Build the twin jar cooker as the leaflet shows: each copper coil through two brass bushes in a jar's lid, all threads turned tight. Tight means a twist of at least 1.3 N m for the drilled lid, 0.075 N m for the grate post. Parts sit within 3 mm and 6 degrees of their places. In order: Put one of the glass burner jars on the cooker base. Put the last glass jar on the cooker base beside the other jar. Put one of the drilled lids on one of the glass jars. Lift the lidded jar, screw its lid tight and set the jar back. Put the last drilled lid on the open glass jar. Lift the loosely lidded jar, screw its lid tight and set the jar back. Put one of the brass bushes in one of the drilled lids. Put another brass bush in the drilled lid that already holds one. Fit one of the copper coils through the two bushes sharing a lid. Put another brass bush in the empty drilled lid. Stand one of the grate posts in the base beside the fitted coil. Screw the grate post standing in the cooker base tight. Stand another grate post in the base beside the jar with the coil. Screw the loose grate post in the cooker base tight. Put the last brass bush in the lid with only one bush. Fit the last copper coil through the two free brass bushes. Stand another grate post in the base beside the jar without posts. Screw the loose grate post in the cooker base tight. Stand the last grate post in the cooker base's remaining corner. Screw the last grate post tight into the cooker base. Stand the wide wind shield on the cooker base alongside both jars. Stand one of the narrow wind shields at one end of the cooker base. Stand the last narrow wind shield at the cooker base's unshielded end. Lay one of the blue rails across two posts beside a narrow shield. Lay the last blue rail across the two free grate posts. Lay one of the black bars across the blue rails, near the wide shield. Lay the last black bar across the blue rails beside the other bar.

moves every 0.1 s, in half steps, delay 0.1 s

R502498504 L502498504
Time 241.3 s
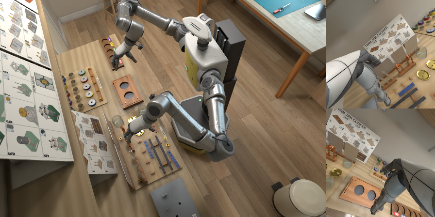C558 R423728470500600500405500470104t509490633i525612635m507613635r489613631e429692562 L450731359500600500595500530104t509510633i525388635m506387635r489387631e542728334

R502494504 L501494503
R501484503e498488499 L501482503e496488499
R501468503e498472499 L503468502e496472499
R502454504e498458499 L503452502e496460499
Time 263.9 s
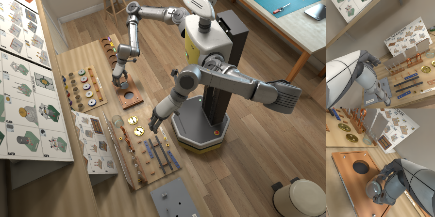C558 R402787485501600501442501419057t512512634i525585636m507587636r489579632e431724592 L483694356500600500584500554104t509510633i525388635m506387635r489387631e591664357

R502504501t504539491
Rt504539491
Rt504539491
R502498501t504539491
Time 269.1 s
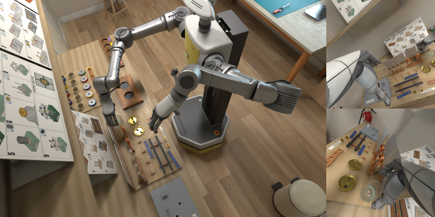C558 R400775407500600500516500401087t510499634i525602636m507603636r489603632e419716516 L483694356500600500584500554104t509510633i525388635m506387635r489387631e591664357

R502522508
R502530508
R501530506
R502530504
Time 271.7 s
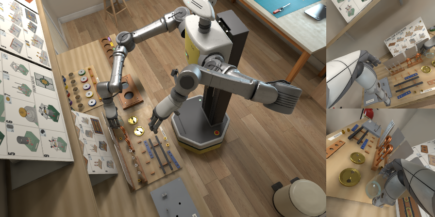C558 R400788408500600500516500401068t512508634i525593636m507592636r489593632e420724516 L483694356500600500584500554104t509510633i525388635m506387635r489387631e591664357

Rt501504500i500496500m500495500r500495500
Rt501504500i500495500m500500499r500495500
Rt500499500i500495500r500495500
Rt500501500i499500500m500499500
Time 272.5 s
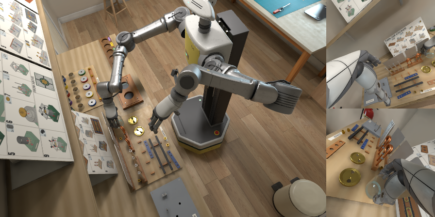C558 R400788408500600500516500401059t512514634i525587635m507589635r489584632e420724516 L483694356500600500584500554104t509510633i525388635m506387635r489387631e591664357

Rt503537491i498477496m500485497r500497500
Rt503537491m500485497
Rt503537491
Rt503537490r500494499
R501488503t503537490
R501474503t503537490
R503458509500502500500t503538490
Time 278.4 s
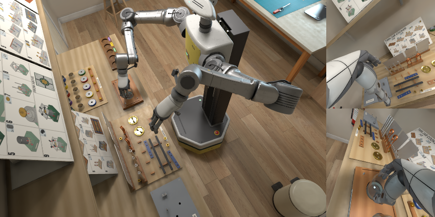C558 R414787462500600503490503401057t513514634i526586635m507588635r489580631e422722572 L483694356500600500584500554104t509510633i525388635m506387635r489387631e591664357

Rt503538491
R499490504t503538491r500495499
R504476505t503538491
R502466504t503538491
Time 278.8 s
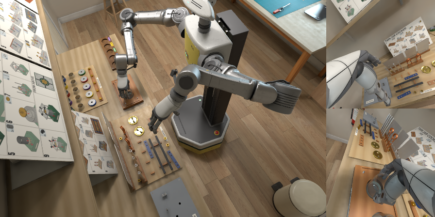C558 R413787462501600502490502401057t513514634i526587635m506589635r488580631e422722573 L483694356500600500584500554104t509510633i525388635m506387635r489387631e591664357

R501466503t503538491
R501470503t503538491r501496500
R501474503t503538491
R501482503t503538491r501497500
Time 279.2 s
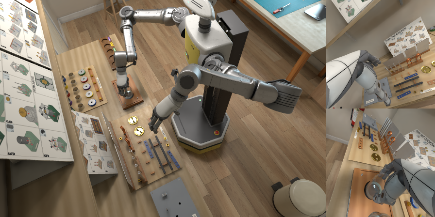C558 R413782462501600502490502401057t513514634i526586635m506588635r488580631e422719574 L483694356500600500584500554104t509510633i525388635m506387635r489387631e591664357

Rt503538491r501498499
Rt503538491
Rt503538491i498478496r500497499
R502500501497500501500t503538491r500495499
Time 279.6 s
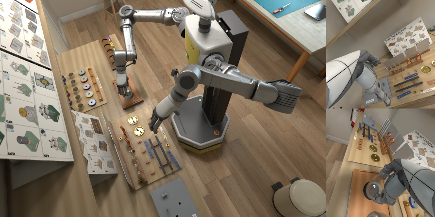C558 R413780462500600502490502401057t513514634i526586635m506588635r489581631e421718574 L483694356500600500584500554104t509510633i525388635m506387635r489387631e591664357

R502502504489500498500t503538491
R500506507481500496500t503538491
R499508509477500494500t503538491
R502510508477500494500t503538491
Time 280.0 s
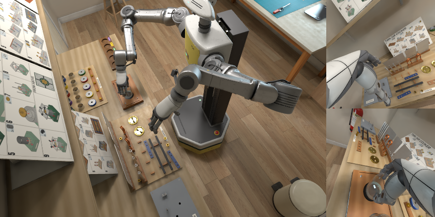C558 R413782462503600491490492401057t513514634i526586635m506588635r488580631e424721579 L483694356500600500584500554104t509510633i525388635m506387635r489387631e591664357

R501510506485500497500t503538491
R502510504t503538491
R502506501t503538491
R502504504t503538491
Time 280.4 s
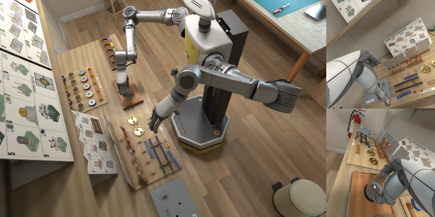C558 R413784463504599485490486402057t513514634i526586635m506588635r488580631e426725581 L483694356500600500584500554104t509510633i525388635m506387635r489387631e591664357

R501502506t503538491
R503502507t503538491
R502502504t503538491
R502502504503500499500t503538491
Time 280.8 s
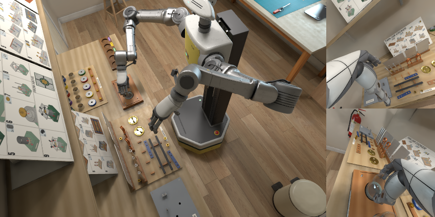C558 R413785463504599485490486402057t513514634i526586635m506588635r488580631e426725582 L483694356500600500584500554104t509510633i525388635m506387635r489387631e591664357

R502502501506500499500t503538491
R501500498507500500500t503538491
R502502497507500500500t503538491
R499502497508500498500t503538491
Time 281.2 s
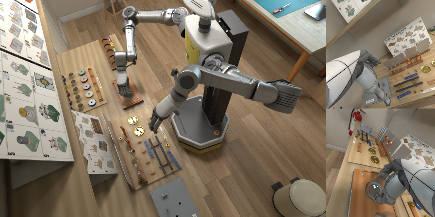C558 R413786463505599490490490401057t513514634i526586635m506588635r488580631e425724580 L483694356500600500584500554104t509510633i525388635m506387635r489387631e591664357

R501502496508500498500t503538491
R501502496510500500500t502538491
R502506497507500500500t502538491
R501508498504500501500t502538491r501496500
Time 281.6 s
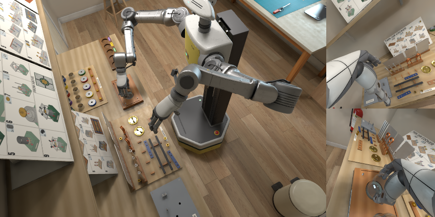C558 R413787462506600496490497401057t513514634i526586635m506588635r488580631e423723576 L483694356500600500584500554104t509510633i525388635m506387635r489387631e591664357

R501510498503500499500t502538491
R502510501t502538491r501497500
R502508501t502538491r501498500
R502506501t502538491
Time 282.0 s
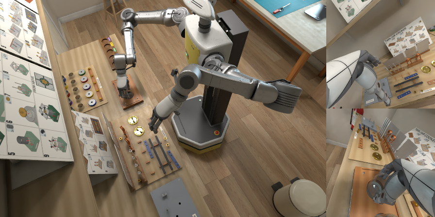C558 R413789462506600497490498401057t513514634i526586635m506588635r488580631e423724575 L483694356500600500584500554104t509510633i525388635m506387635r489387631e591664357

Rt502539491
Rt502539491m500487497
Rt502539491
Rt502539490
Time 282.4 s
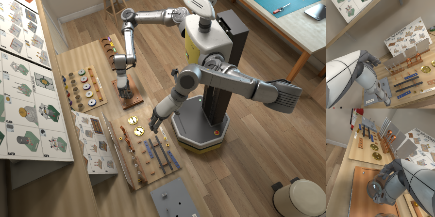C558 R413789462506600497490498401057t513513634i526586635m507588635r489581632e423724575 L483694356500600500584500554104t509510633i525388635m506387635r489387631e591664357

R502504501t501530494i498484497m500490498
Rt500510499i499495499m500497499r500499500
Rt500499500i500501500m500501500r500501500
hold
Ri500501500m500501500r500502500
Rt500501500i500501500m500501500
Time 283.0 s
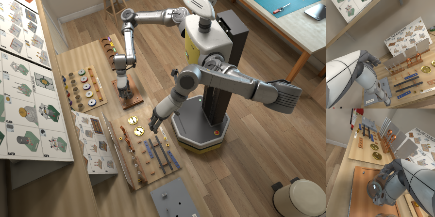C558 R413790462506600497490498401062t512510634i526587635m507589635r489582632e423725575 L483694356500600500584500554104t509510633i525388635m506387635r489387631e591664357

Rt500499500i500503500m500503500r500503500
Rt499494499i500506500m500506500r500508500
Rt499492500i499509500m500509500r500514500
Rt499493500i499508500m500509500r500514500
Rt500497500m500505500
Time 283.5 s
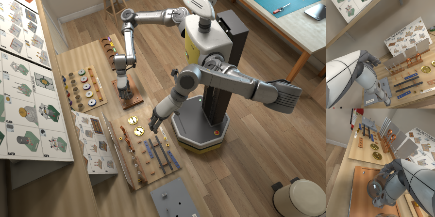C558 R413790462506600497490498401077t511504633i525596635m507597635r489594632e423725575 L483694356500600500584500554104t509510633i525388635m506387635r489387631e591664357

Rm499501500
Rt500501500m499498500
Rm500498500
hold
R501490503
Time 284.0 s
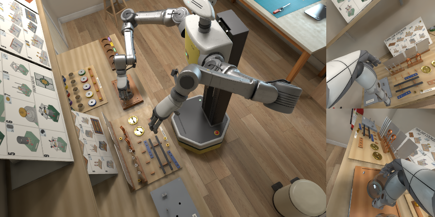C558 R413790462506600497490498401080t511503633i525598635m507599635r489599632e423725575 L483694356500600500584500554104t509510633i525388635m506387635r489387631e591664357

R501480503
R502466501
R503458502e496470499
R503460502e496470499
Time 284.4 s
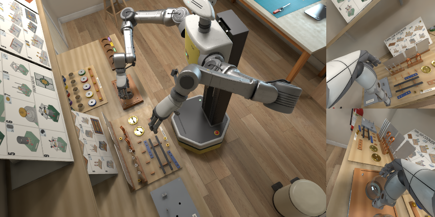C558 R413784462506600497490498401079t511503633i525598635m507599635r489599632e422721575 L483694356500600500584500554104t509510633i525388635m506387635r489387631e591664357

R501468503e497476501
R501482503e498488499
Re498492496
hold
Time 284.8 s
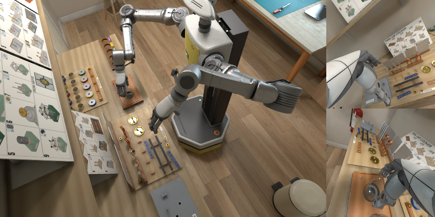C558 R413780462506600497490498401079t511503633i525598635m507599635r489599632e422717575 L483694356500600500584500554104t509510633i525388635m506387635r489387631e591664357

hold
hold
Rt500499501i500502501m500501501r500498500
Rt499495501i500506501m500504501r499481496
Rt498490500i500510500m500509500r499455479
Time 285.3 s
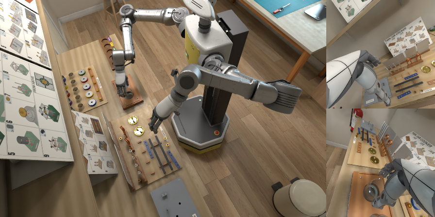C558 R413780462506600497490498401080t511503634i525599636m507599635r489599632e422717575 L483694356500600500584500554104t509510633i525388635m506387635r489387631e591664357

Rt498489499i500510499m500511500r500450453
Rm500509500r501469451
Rr502490469
Ri500501500
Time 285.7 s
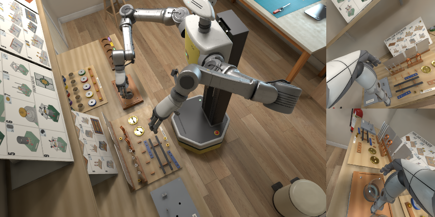C558 R413780462506600497490498401104t509490633i525612635m507612636r489543581e422717575 L483694356500600500584500554104t509510633i525388635m506387635r489387631e591664357

Rm500501499r500500494
R506498502t501504500i500499500m500499499
R524498500501506503500t501507501i500496501m500495500r500501497
R544498496501514503500t501509500i500494500m500492500
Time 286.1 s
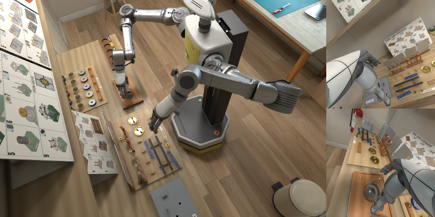C558 R413780462506600497489498401101t509493633i525609636m507612635r489543572e422718575 L483694356500600500584500554104t509510633i525388635m506387635r489387631e591664357

R567500480502524501500t502509500i501494499m500490500
R576500463503530502500t501504500i501495498m500490500
R568498435502534504500t501505500i500494499m500495500
R546498415502532504500t501504500i500497500m500495500
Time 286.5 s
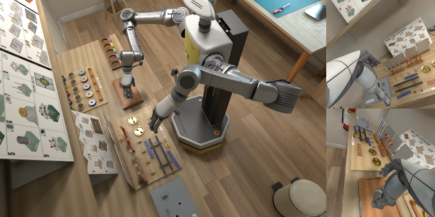C558 R426780456504600498472499404081t511502634i526600635m507599635r489543571e421728567 L483694356500600500584500554104t509510633i525388635m506387635r489387631e591664357

R520500400502528504500m500498500
R499502395502526504500t500511500i500495500m500494499r500500498
R485510395501522503500t500503500i500499500m500499500r499500500
R480520399501520503500t500498500i500499500r500500501e506520388
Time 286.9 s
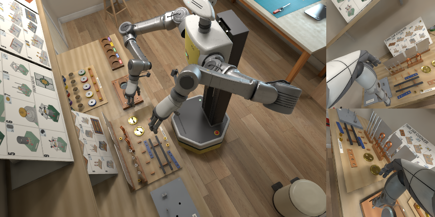C558 R430780438502600499455500411072t512508634i526596636m507595635r489543571e419734549 L483694356500600500584500554104t509510633i525388635m506387635r489387631e591664357

R477530407501516503500i500501500r500500501e511516399
R476532418501514503500
R480528438501510503500
R487518459498506503500
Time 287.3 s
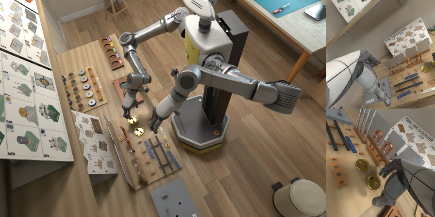C558 R425787417501600501443502418073t511507634i526595636m507596635r489543571e422738525 L483694356500600500584500554104t509510633i525388635m506387635r489387631e591664357

R494510481
R498504496499502502500
hold
hold
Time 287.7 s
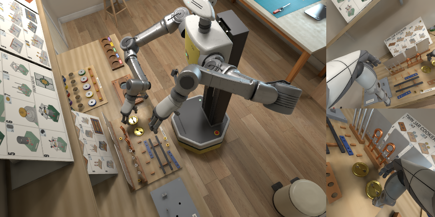C558 R423789413501600501441501419073t511506634i526596636m507596635r489543571e423739522 L483694356500600500584500554104t509510633i525388635m506387635r489387631e591664357

hold
hold
R499508504
R500520507499498502500
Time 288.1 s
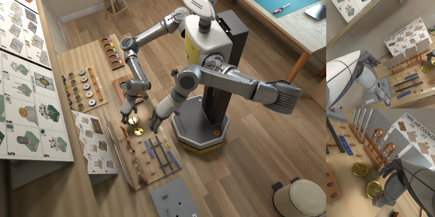C558 R423789413500600500441501419073t511506634i526596636m507596635r489543571e423740522 L483694356500600500584500554104t509510633i525388635m506387635r489387631e591664357

R501526506
R501526503
R502526501
R502524501
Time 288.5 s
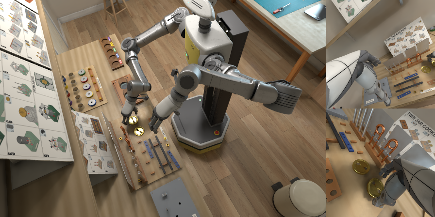C558 R423794413500600500442500419073t511506634i526596636m507596635r489543571e424742523 L483694356500600500584500554104t509510633i525388635m506387635r489387631e591664357

hold
R502504504
R502498504
hold
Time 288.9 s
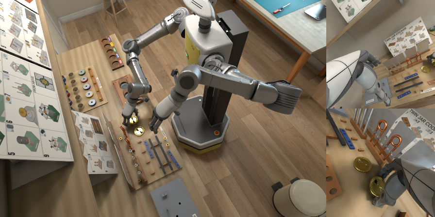C558 R423797413500600500442500419073t511506634i526596636m507596635r489543571e425745523 L483694356500600500584500554104t509510633i525388635m506387635r489387631e591664357

Rt500503500i500499500m500498500
Rt501506500i500495500m500495500
Rm500495500
Rt501505500i500495500m500495500
Rt501505500i500495500m500495500
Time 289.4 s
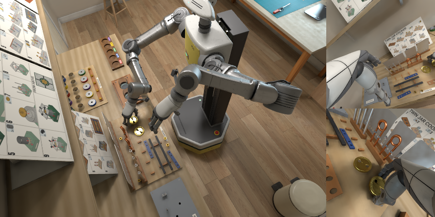C558 R423797413500600500442500419062t512512634i526590636m507591635r489543571e425745523 L483694356500600500584500554104t509510633i525388635m506387635r489387631e591664357

Rt500499500m500495500
Rt500503500i500499500m500499500
Rt500506500r500500497
Rt501507500i500499500m500499500
Rr500500497
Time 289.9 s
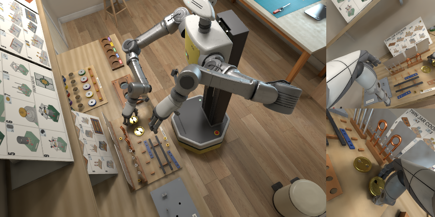C558 R423797413500600500442500419061t512512634i526590636m507590635r489543570e425745523 L483694356500600500584500554104t509510633i525388635m506387635r489387631e591664357

Rt500505500r500501497
hold
hold
hold
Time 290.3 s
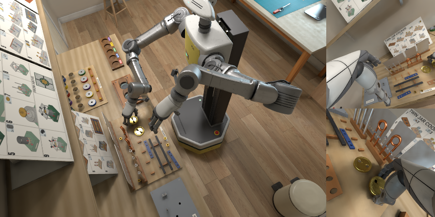C558 R423797413500600500442500419061t512513634i526590636m507590636r489544566e425745523 L483694356500600500584500554104t509510633i525388635m506387635r489387631e591664357

R502498501
R503488502
R509478501
R531480497e499490487
R559490492e505500479
R576496489
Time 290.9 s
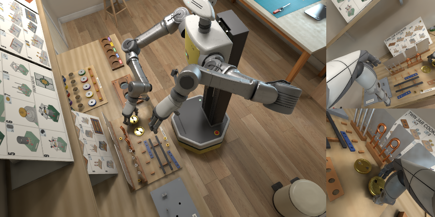C558 R427794413500600500442500419061t512513634i526590636m507590636r489544566e425744521 L483694356500600500584500554104t509510633i525388635m506387635r489387631e591664357

R577496490
R577498490501500498500
R576500491
R573500492e518512464
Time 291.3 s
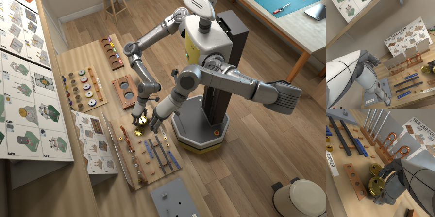C558 R443794410500600500442500419061t512513634i526590636m507590636r489544566e428747515 L483694356500600500584500554104t509510633i525388635m506387635r489387631e591664357

R564502491e517510465
R541508494e513508477
R520514499
hold
